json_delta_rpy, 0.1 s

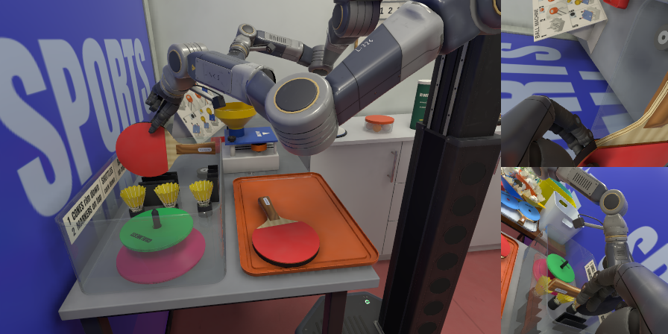R 432 -282 283, 21 31 -93, 30 88 36, 46, tips 15 16 124, 24 77 125, 6 77 125, -10 41 66, -22 39 60. L 639 -104 231, 65 -2 -76, 2 100 -1, 8, tips 15 -32 124, 23 -56 125, 6 -56 126, -10 -43 56, -22 -42 51. Base. Camera 450 653 435, -7 -91 -40, -100 9 -3

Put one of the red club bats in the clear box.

{"left": {"position": {"x": 0.9, "y": -1.2, "z": -8.5}, "rotation": {"roll": -0.4, "pitch": 0.6, "yaw": -0.7}, "grip": 0.00}}
